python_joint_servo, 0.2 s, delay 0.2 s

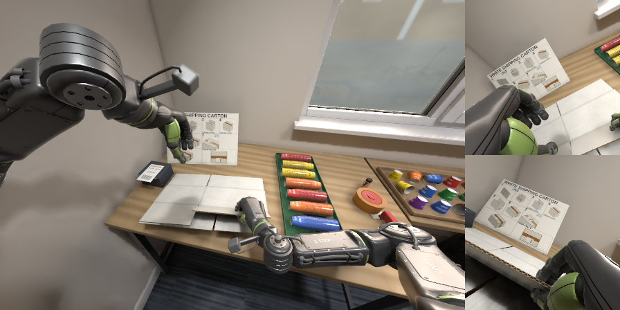R joints 48 42 -91 130 -21 -75 105, 433 -56 103, 49 31 -82, 87 -4 50, 0, tips 16 36 123, 21 49 124, 4 49 124, -13 50 124, -27 48 109. L joints 101 37 -61 120 79 -100 74, 416 82 398, 1 -14 -99, -99 12 -3, 34, tips 15 -23 125, 21 -71 125, 4 -72 126, -12 -72 122, -27 -75 109. Torso joints 416. Base. Head -5 38. Camera 109 -7 618, 79 -6 -61, -8 -100 0
right.servo_j([0.844, 0.740, -1.581, 2.266, -0.372, -1.305, 1.824])
right.gripper.move(0.000)
right.move_thumb(0.016, 0.036, 0.123)
right.move_index(0.021, 0.049, 0.124)
right.move_middle(0.004, 0.049, 0.124)
right.move_ring(-0.013, 0.050, 0.124)
right.move_little(-0.027, 0.048, 0.109)
left.servo_j([1.759, 0.652, -1.062, 2.091, 1.381, -1.742, 1.298])
left.gripper.move(0.034)
left.move_thumb(0.015, -0.023, 0.125)
left.move_index(0.021, -0.071, 0.125)
left.move_middle(0.004, -0.072, 0.126)
left.move_ring(-0.012, -0.072, 0.122)
left.move_little(-0.027, -0.075, 0.109)
torso.move(0.416)
base.move(0.000, 0.000, 0.000)
head.move(-0.082, 0.659)

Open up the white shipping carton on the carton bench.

right.servo_j([1.005, 0.761, -1.445, 2.352, 0.023, -1.384, 1.728])
right.move_thumb(0.017, 0.069, 0.105)
right.move_index(0.018, 0.026, 0.110)
right.move_middle(0.004, 0.044, 0.122)
right.move_ring(-0.012, 0.047, 0.123)
right.move_little(-0.027, 0.047, 0.109)
left.servo_j([1.761, 0.653, -1.062, 2.091, 1.383, -1.743, 1.299])
left.move_thumb(0.015, -0.022, 0.125)
left.move_little(-0.027, -0.074, 0.109)
head.move(-0.083, 0.659)
